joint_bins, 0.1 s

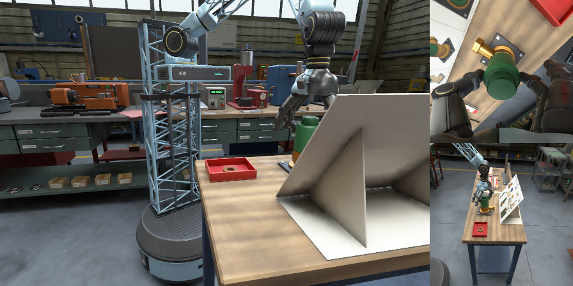R joints -34 54 -39 98 46 45 145, 753 76 138, 1 0 -100, -99 -12 -1, 67, tips 0 -45 173, 30 94 176, 0 45 174, -30 94 177. Torso joints 672. Camera 1103 -518 287, -78 55 -29, 57 82 0

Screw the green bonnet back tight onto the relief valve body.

128 128 128 128 127 128 126 111 128 128 129 128 128 128 128 129 129 128 128 128 128
